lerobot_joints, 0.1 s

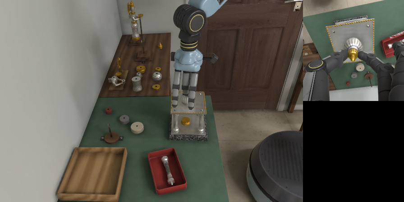R joints -15 35 25 93 -16 55 -45, 660 379 218, 1 1 -100, -1 100 1, 21, tips 0 -24 175, 30 99 175, 0 20 177, -30 99 175. Torso joints 508. Camera 511 1175 808, 28 -73 -62, -95 -30 -8
{"j1.pos": -14.9, "j2.pos": 34.5, "j3.pos": 24.5, "j4.pos": 92.8, "j5.pos": -16.5, "j6.pos": 55.5, "j7.pos": -45.4, "grip.pos": 14, "thumb_x.pos": 0.0, "thumb_y.pos": -24.4, "thumb_z.pos": 175.5, "index_x.pos": 30.3, "index_y.pos": 98.6, "index_z.pos": 174.7, "middle_x.pos": 0.0, "middle_y.pos": 19.6, "middle_z.pos": 177.1, "ring_x.pos": -30.3, "ring_y.pos": 98.6, "ring_z.pos": 174.6, "t1.pos": 508.4}

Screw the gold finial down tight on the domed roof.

{"j1.pos": -18.9, "j2.pos": 33.5, "j3.pos": 18.8, "j4.pos": 92.8, "j5.pos": -12.2, "j6.pos": 55.2, "j7.pos": -24.1, "grip.pos": 4, "thumb_x.pos": 0.0, "thumb_y.pos": -15.2, "thumb_z.pos": 172.5, "index_x.pos": 30.3, "index_y.pos": 94.6, "index_z.pos": 175.7, "middle_x.pos": 0.0, "middle_y.pos": 8.7, "middle_z.pos": 173.4, "ring_x.pos": -30.3, "ring_y.pos": 94.6, "ring_z.pos": 176.6, "t1.pos": 508.6}
